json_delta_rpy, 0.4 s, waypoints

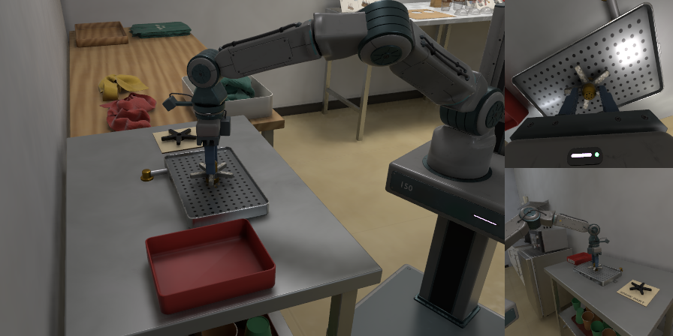R 579 -343 67, 0 0 -100, -69 -72 0, 40. Camera 1133 405 561, -59 -65 -48, -74 67 0

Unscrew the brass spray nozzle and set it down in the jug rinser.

{"arm": {"position": {"x": 0.1, "y": 0.3, "z": -3.9}, "rotation": {"roll": 0.0, "pitch": -0.1, "yaw": 0.2}}}
